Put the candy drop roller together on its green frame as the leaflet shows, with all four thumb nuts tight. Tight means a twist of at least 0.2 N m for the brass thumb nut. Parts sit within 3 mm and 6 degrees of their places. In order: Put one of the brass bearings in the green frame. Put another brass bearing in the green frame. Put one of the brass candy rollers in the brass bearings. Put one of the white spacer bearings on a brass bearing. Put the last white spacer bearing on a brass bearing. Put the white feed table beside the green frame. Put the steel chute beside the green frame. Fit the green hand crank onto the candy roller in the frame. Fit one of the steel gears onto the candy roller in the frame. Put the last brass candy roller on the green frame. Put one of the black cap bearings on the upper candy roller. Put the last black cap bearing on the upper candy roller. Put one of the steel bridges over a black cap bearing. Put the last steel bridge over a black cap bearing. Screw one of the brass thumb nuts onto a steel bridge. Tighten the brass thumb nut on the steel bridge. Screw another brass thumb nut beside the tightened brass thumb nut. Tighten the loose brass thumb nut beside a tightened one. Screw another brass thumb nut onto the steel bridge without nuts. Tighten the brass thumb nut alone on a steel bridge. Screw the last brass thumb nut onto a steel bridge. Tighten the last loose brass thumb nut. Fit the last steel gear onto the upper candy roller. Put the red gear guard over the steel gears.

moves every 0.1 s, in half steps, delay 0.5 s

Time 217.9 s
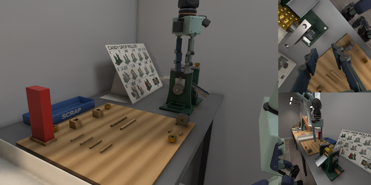C516 R543533439501600500556500417040e572419369

R477546403498446501500
R477544408498450501500
R480542413498452501500
R482542421498456501500
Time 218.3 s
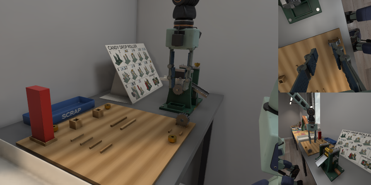C516 R537544418501600501586499449040e577418365

R485542431498462501500
R487538443498468501500
R491528466498478501500
R496518484498488501500
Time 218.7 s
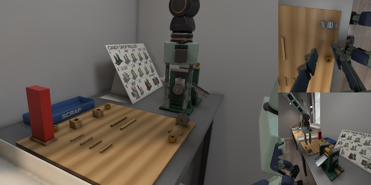C516 R531554397501600501599499487040e577418362

R499510494498494501500
hold
hold
hold
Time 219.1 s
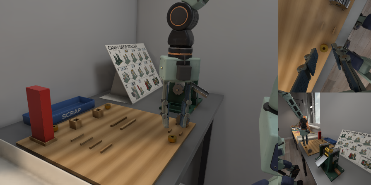C516 R528562384501600501599499515040e571419360

R499510503
R499520503500502500500
R499530503
R499534503
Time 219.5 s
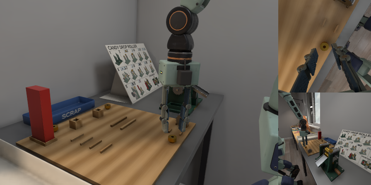C516 R528564382500600500598500519040e568420360

R499528503501500502500
R498518501
hold
R500502500
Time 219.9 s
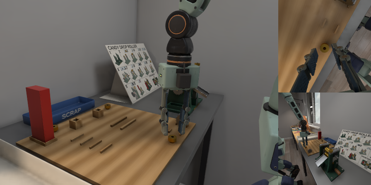C516 R527567383500600500598500518040e565420360

hold
R500500500500500500473
hold
hold
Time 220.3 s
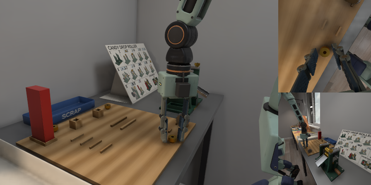C516 R527573383500600500598500518040e559423362

hold
hold
hold
R500494500
R500486500
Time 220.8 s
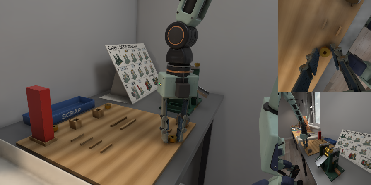C516 R527573383500600500598500518027e559423362

R500476500
R500466500
R500464500
R500474500
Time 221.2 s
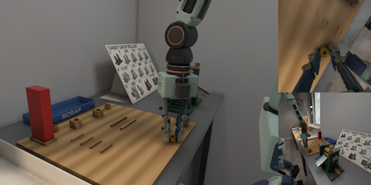C516 R527573383500600500598500518023e559423362

R500486500
R500494500
hold
hold
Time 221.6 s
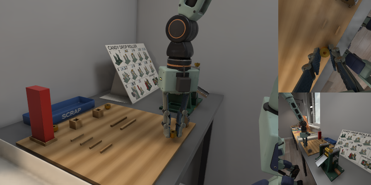C516 R527568383499600500598501518023e564421361

R500494504500492500500
R503486514500482500500
R509472534500466500500
R515462556500450500500
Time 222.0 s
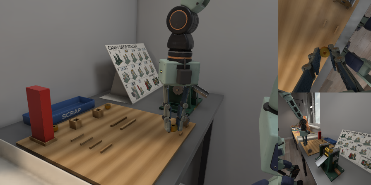C516 R527564383500600500598500518023e568419360

R520456574500440500500
R522454586502432499500
R523452592502430499500
R525452596501430497500
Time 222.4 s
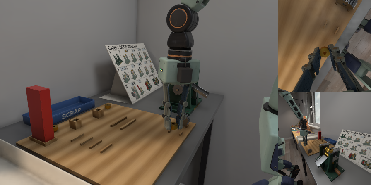C516 R528562384500600500597500525023e570419360

R525454596502432499500
R525452596502430499500
R525452596502430499500
R523454597502430499500
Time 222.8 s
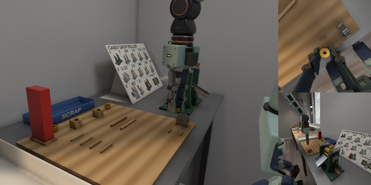C516 R532553399499600500578501563023e578417363

R523454597502428499500
R525452596503430501500e479510528
R525452596503430501500
R524454594502430499500
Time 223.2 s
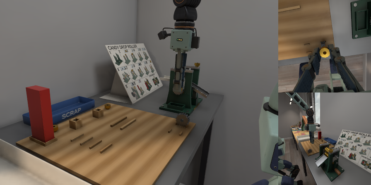C516 R537542420500600499536501593023e580418366

R525454596502430499500
R525454596500430500500
R524456594500430500500
R523462592503432501500
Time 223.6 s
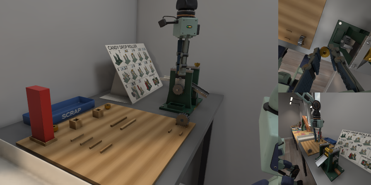C516 R543532441500600499484501599023e576419372

R522472586503436501500
R521486580501442502500
R519508572501446502500
R516526562503452501500
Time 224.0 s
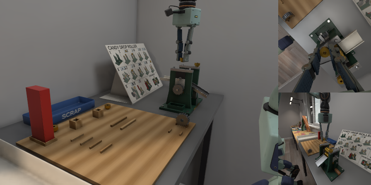C516 R549521462501600499436501577023e572423383

R510542543502466499500
R506548524502480499500
R503540510
R501526502503498501500
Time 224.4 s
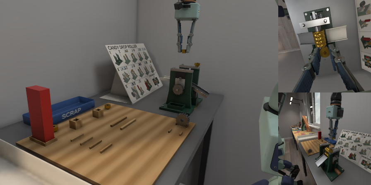C516 R553515481501600499408501539023e570429397

R499512498
R499504498
hold
R500500500
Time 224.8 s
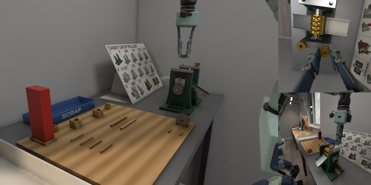C516 R556523491501600499401501513023e570436407

hold
R501504502500498500500
R499508503
R498508501
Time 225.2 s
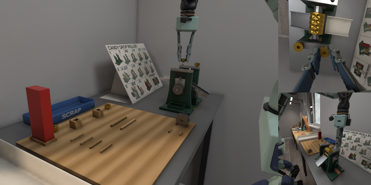C516 R556527491501600500401501512023e570436407

R498508501
R500508500
R500508500500508500500
R500502500500546500500
R500502500500588500500e475504496
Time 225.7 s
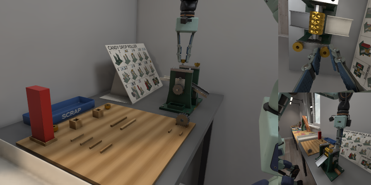C516 R556528491501600500401501511023e570436407

R500502500500606500500
R500502500500610500500
R502502499500612500500
R502502499500612500500
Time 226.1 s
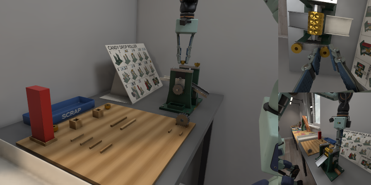C516 R556529491501600500402501518023e570436407

R502502499500612500500e470512496
R502502499500610500500
R502502499499612498500
R502502499499612498500
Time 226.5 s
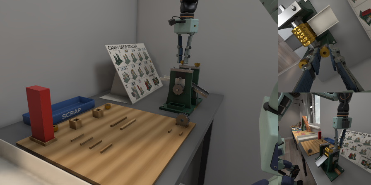C516 R556529491500600500443500582023e565437407

R501500497500610500500
R501500497500612500500e470514496
R501500497500610500500
R500500496500612500500
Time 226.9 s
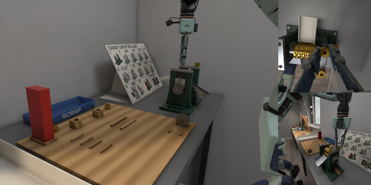C516 R556529491500600500524500597023e559439406

R500500496498610501500e470520498
R500500496498610501500
R498500496498610501500
R498500496500612500500
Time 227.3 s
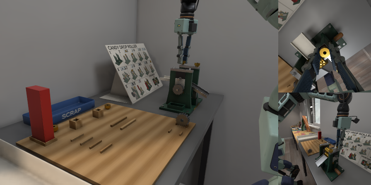C516 R556529492501600501588499547023e554442405

R498500496500610500500e472524499
R496500497498610501500
R496500497499610503500
R496500497501610502500e473524501
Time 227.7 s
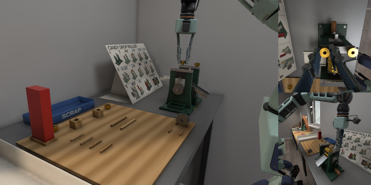C516 R556529492501600501594500466023e547446404

R496500497500610500500
R495498498500610500500
R496498500501610502500e478528501
R496498500501604502500
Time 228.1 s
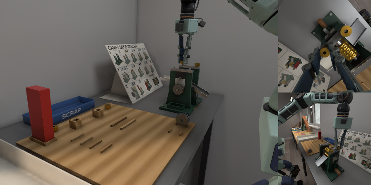C516 R557529491501600500538499407023e542451405

R496498500500564500500
R496498500500522500500
hold
hold
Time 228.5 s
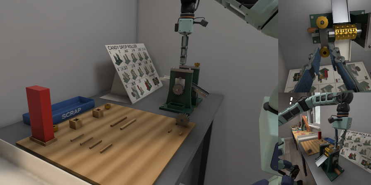C516 R557530491501600500457500410023e537456405

R496498502500500500515
R496500502500500500513
hold
hold
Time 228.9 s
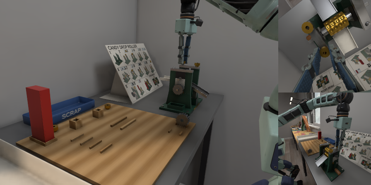C516 R557530491501600500425500434023e535460406

R502500499500474500500
R500500500500430500500
R500500500500400500500e516476496
R500500500500390500500
R500500500500388500500
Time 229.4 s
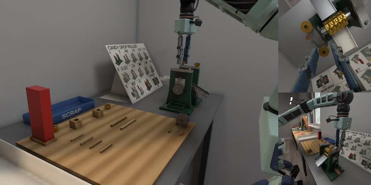C516 R556529491501600500425500434036e534460406

R502498499500390500500e520478496
R502498499500388500500
R500500500500388500500
R500500500500390500500
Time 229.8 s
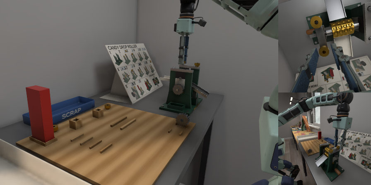C516 R556530491501600500461500408036e537457405

R500500500500390500500e521480500
R500500500499390498500
R500500500499390498500
R500500500500388500500
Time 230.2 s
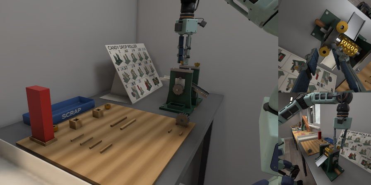C516 R556530491501600500543500410036e542451404

R500500500500390500500
R499500498500390500500e523486501
R500500500500388500500
R502500499500388500500
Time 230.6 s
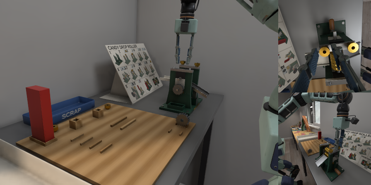C516 R556530491501600500596499471036e547446405

R502498499500390500500
R500500500500390500500
R500500500500388500500e521492505
R500500500500390500500
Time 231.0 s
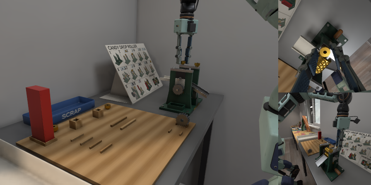C516 R556530491501600500586499552036e553442405

R498500501500388500500
R500500500500390500500
R500500500500390500500
R502500499500414500500
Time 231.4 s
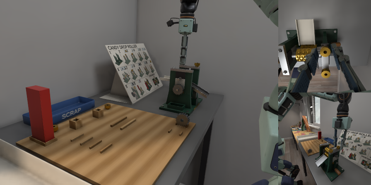C516 R556530491501600500518500598036e559439406

R502500499500458500500
hold
hold
R500500500500502500476
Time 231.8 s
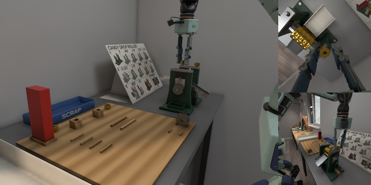C516 R556530491501600500440500580036e564438407

hold
R500500500500500500500
hold
hold
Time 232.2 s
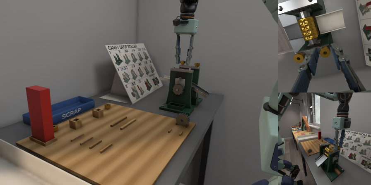C516 R556530491501600500413500550036e567437407

hold
R500500500500526500500
R500500500500570500500e478506498
R502500499500600500500
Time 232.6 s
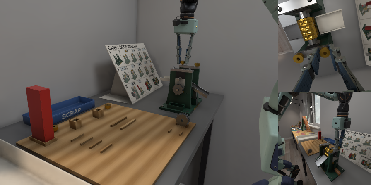C516 R556530491501600500414500550025e567437407

R502500499500610500500
R502500499500610500500
R502500499499610498500e470512496
R502500499499610498500
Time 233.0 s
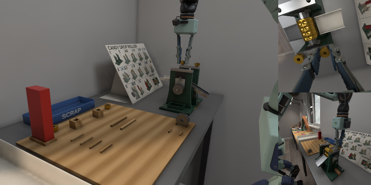C516 R556530491500600500418500557025e567437407

R504500498500610500500
R503498496500610500500
R503498496500612500500e469516497
R503498496497610499500
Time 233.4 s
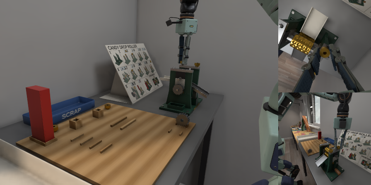C516 R556530491500600500483500598025e562438406

R501498497497610499500
R500498496500610500500
R500498496500612500500e469518497
R500498496500610500500
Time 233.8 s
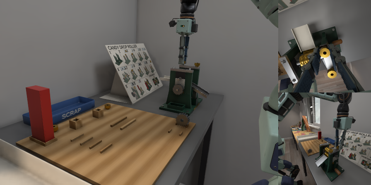C516 R556530492500600501561499579025e556441405

R498498496498610501500
R498498496498612501500e473524501
R498498496500610500500
R496498497500610500500
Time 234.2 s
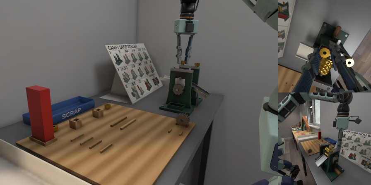C516 R556530492501600500600499507025e550444405

R496498497500610500500e475526500
R496498497500610500500
R496498497501612502500
R496498500501610502500e476528502
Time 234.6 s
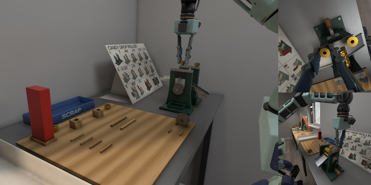C516 R556530492501600500572500430025e544449405

R496496500500610500500
R496496500500584500500
R496496500503540501500
hold
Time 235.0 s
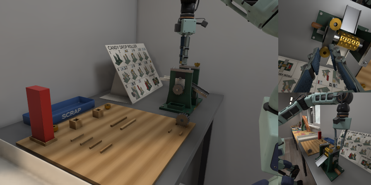C516 R557530491501600500497500400025e539454405

R496496500500500500500
hold
hold
R496496500501500502514
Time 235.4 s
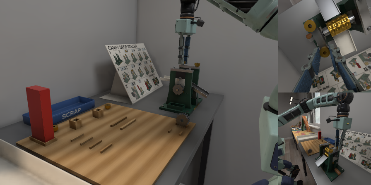C516 R557530491501600499429500430025e535459406

R496496502501500502511
hold
R500502500500498500500
R502502499500474500500
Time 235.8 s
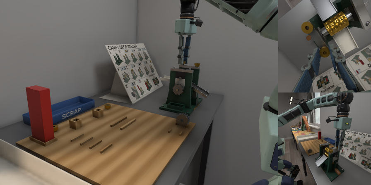C516 R556530491501600500425501434025e534460406

R500500500500430500500e510488497
R500500500500400500500
R500500500499390498500
R502498499500388500500
